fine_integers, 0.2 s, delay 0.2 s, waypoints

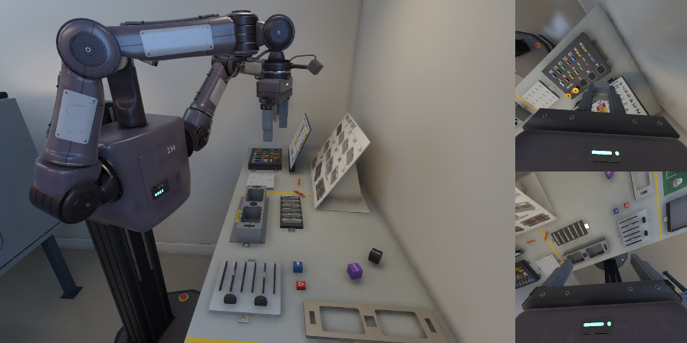R 437 79 355, 0 0 -100, 0 -100 0, 110. L 219 752 220, -1 0 -100, 43 90 0, 26. Base. Camera 626 -514 536, -34 84 -43, 93 37 -2
43695,7861,35543,31396,6,-40,11000,21888,75231,21992,-6990,-30550,-29,2566,0,0,0

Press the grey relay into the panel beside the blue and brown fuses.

43630,8053,35496,31398,6,-21,11000,22367,74903,15675,-1519,-31355,-33,28,-22,56,5
